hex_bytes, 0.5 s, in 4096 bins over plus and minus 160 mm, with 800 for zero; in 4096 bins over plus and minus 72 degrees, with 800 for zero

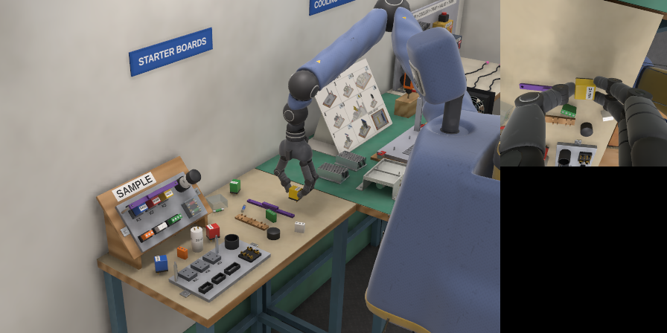R 134 989 1820, 2 100 -1, 85 -2 -53, 28, tips 0 -24 175, 15 26 177, -15 26 177. Camera 1069, -1 45 89, 100 1 0

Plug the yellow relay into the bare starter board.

2DD73459D7F17FE824EA1800800800800800800800800800
